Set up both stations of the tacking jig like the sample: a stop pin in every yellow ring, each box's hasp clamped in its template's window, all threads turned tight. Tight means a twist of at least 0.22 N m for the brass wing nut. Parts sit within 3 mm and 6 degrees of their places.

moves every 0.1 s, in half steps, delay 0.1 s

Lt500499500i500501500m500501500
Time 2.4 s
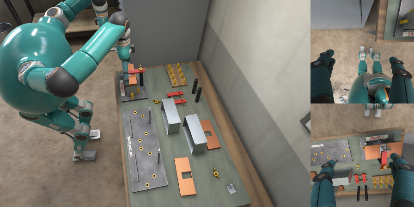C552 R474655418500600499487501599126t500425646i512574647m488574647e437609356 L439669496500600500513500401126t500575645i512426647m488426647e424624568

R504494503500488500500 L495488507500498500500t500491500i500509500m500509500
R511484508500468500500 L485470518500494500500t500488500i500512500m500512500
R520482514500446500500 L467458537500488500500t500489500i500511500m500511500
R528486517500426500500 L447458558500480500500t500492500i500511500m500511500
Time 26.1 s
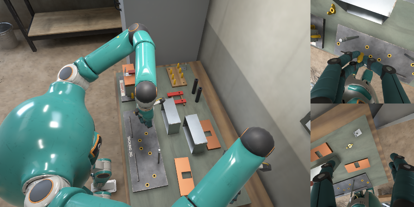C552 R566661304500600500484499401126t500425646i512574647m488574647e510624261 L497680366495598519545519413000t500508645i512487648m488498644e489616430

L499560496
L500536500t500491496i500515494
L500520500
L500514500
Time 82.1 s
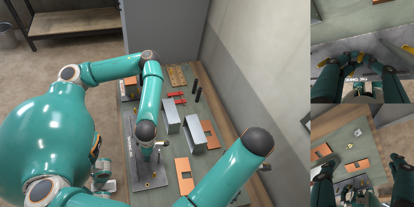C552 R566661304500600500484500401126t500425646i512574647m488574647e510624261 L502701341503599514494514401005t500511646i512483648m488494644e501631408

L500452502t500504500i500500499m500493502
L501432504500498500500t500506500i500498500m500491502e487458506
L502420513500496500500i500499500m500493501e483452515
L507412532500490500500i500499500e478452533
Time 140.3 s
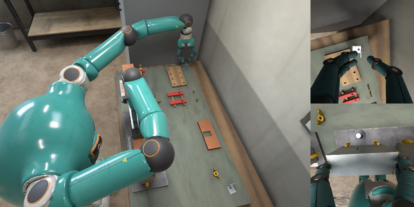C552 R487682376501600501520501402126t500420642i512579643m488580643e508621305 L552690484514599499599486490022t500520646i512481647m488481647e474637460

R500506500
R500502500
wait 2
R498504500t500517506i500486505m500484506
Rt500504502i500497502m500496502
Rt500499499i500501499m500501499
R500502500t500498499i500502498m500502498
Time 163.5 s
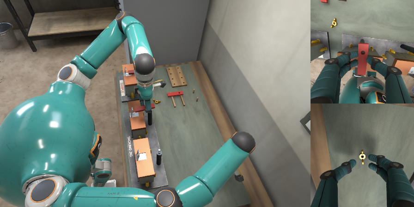C552 R571696320494600499406494466028t500477645i512522646m488523646e515636276 L498668379500600501528501404016t500518645i512484646m488484646e475615450

hold
L500500500
L500502502500500502500
L501504504499500504500
L501508504
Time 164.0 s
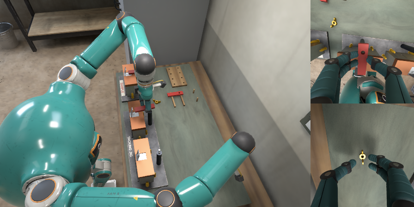C552 R571696320494600499406494466028t500477645i512522646m488523646e515636276 L498669379499600501528501404016t500518645i512484646m488484646e475615450

L500510502
L500510500
L500510500
L500512500
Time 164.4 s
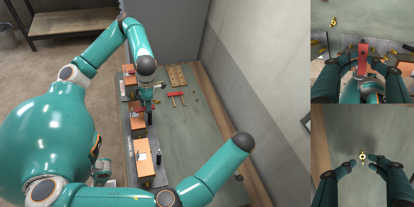C552 R571696320494600499406494466028t500477645i512522646m488523646e515636276 L498671379498600500528501404016t500518645i512484646m488484646e475616450

L500512500
L500510500
L500510500
L500510500
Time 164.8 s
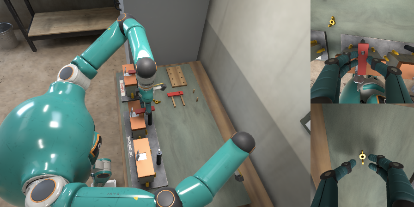C552 R571696320494600499406494466028t500477645i512522646m488523646e515636276 L498674379498600500528501404016t500518645i512484646m488484646e475617450

L500510500
L500510500
L500512500
L500514500
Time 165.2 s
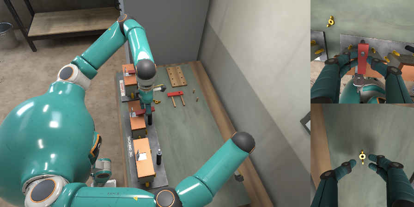C552 R571696320495600499406494466028t500477645i512522646m488523646e515636276 L498675379498600500528501404016t500517645i512484646m488484646e476618451

hold
L500498500
hold
L500502500
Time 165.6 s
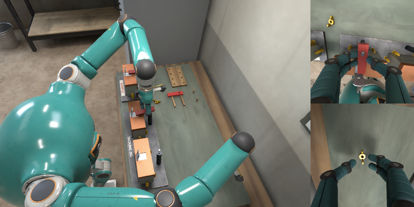C552 R571696320494600499406494466028t500477645i512522646m488523646e515636276 L498675379498600501528501404016t500517644i512484646m488484646e476618451

hold
hold
hold
L500500502t500490496i500509497m500509497
Lt500499500i500501500m500501500
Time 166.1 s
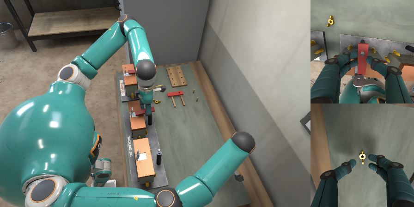C552 R571696320494600499406494466028t500477645i512522646m488523646e515636276 L498676379498600501528501404016t500517644i512484647m488484646e476618451

L500500500t500501500i500499500m500499500
L500498498t500502500i500497500m500497500
L500494500t500503499i500496499m500496499
L500488500
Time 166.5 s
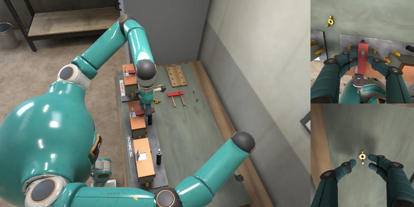C552 R571696320494600499406494466028t500477645i512522646m488523646e515636276 L498675379498600500528501404022t500521645i512481647m488481647e476618451

L500472500t500502500i500496500m500496500
L502456502t500504501i500495501m500495501
L510456514t500504501m500496500
L521468530502502500500i500497500m500497500
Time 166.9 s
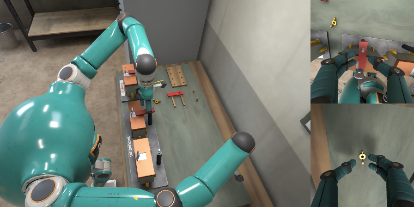C552 R571696320494600499406494466028t500477645i512522646m488523646e515636276 L499668380498600500528501404030t500524645i512477647m488477647e475616450

L542488552t500502500
L557510571500502498500
L565528582498504498500e476528536
L565538584e479524529
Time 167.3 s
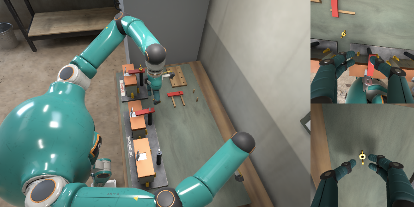C552 R571696320494600499406494466028t500477645i512522646m488523646e515636276 L508667393498600501527501404034t500526645i512475647m488475647e471618455

L565544582500504498500
L563548580500504498500
L563554580500504498500
L561556580
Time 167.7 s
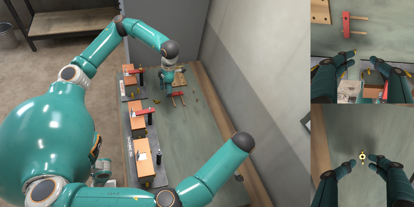C552 R571696320494600499406494466028t500477645i512522646m488523646e515636276 L522677411499600500524501403035t500526645i512475647m488475647e468625461

L558560575500502498500
L552560566500504498500
L539552547
L524540528
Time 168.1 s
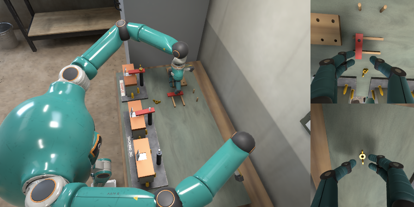C552 R571696320494600499406494466028t500477645i512522646m488523646e515636276 L534690426499600500521500402035t500526645i512475647m488475647e468631463

L510522514500500498500
L504508503
hold
hold
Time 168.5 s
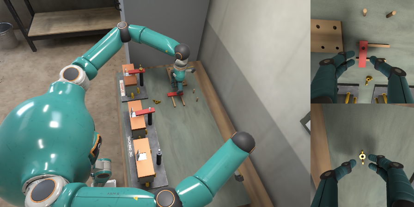C552 R571696320494600499406494466028t500477645i512522646m488523646e515636276 L536695429500600500521500402035t500526645i512475647m488475647e469634463

L498518498
L500534498t500496500i500504500m500504500e500504500
L500538498i500505500m500505500
L500528498t500496500i500505500m500505500
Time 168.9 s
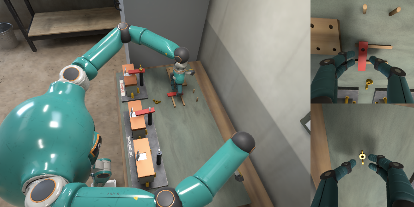C552 R571696320494600499406494466028t500477645i512522646m488523646e515636276 L536699429500600501521501402031t500525645i512476647m488476647e469635463

Lt500496500i500505500m500505500
L500504500t500496500i500505500m500505500
Lt500496500i500505500m500505500
Lt500496500i500505500m500505500
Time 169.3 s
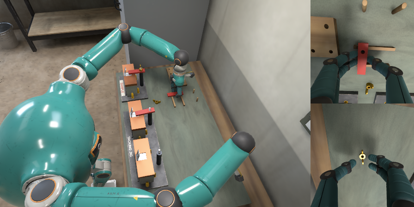C552 R571696320494600499406494466028t500477645i512522646m488523646e515636276 L536702429500600501521501402020t500520645i512483647m488482647e470636463

Lt500497499i500503499m500502499
Lt500489496i500508497m500508497
Lt500481492i500514494m500514494
L500496500t500479491i500515494m500515494
L500476500t500479491i500516494m500516494
L499452496t500480491
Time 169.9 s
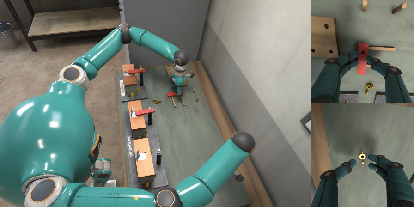C552 R571696320494600499406494466028t500477645i512522646m488523646e515636276 L536702429500600501521501402016t500517645i512484646m488484646e470636463

L494430477
L486420453
L480424428
L475432410500498500500
